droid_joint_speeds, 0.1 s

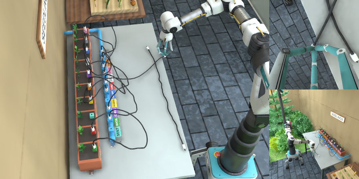R joints 88 85 -108 99 86 -68 60, 439 -601 806, 0 0 -100, 70 -71 0, 1, tips 0 -8 200, 8 4 200, -3 2 200. Torso joints 361. Base. Camera 652 889 2294, -1 -62 -78, -100 1 0

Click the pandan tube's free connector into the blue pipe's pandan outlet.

[0.00, 0.00, 0.00, 0.00, 0.00, 0.00, 0.00, 1.00, 0.000, 0.000, 0.000, 0.000, 0.000, 0.000, 0.000, 0.000, 0.000, 0.000, 0.000, 0.000, 0.00]
